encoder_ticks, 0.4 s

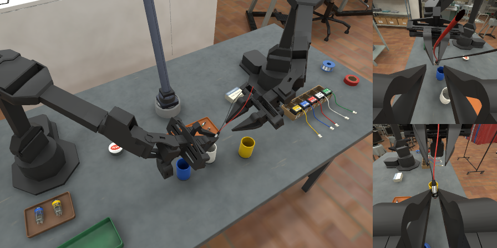R joints 45 13 99 74 44 84, 333 -1 199, -6 89 -45, 100 7 1, 10. L joints 40 3 107 73 45 87, 334 56 229, 1 -90 -44, -100 -1 2, 28. Camera 680 -249 750, -59 28 -76, 44 90 0
2564,2201,3175,2889,2548,3002,10,2506,2087,3269,2884,2565,3036,28

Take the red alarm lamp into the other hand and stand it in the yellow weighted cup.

2564,2201,3175,2889,2548,3002,0,2522,2094,3268,2887,2533,3024,28
